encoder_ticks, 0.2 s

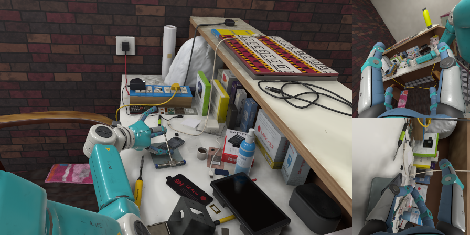R joints 22 30 -12 86 -38 -72 118, 572 -532 57, 57 -78 -25, -44 -55 71, 0, tips 0 -4 121, 75 0 122, 0 7 122, -65 0 126. L joints 37 45 -15 136 -82 46 -86, 339 61 346, 8 -99 -7, -95 -10 31, 126, tips 0 73 123, 73 0 123, 0 -73 123, -73 0 123. Torso joints 382. Camera -131 -443 528, 85 -16 -51, -14 -99 7
2299,2388,1916,3027,1611,1229,3396,0,0,-4,121,75,0,122,0,7,122,-65,0,126,2469,2564,1877,3598,1120,2571,1070,126,0,73,123,73,0,123,0,-73,123,-73,0,123,382

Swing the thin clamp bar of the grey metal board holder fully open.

2300,2391,1915,3028,1623,1229,3380,0,0,17,103,75,0,122,0,-26,90,-76,0,122,2469,2564,1876,3597,1119,2571,1070,126,0,73,123,73,0,123,0,-73,123,-73,0,123,382
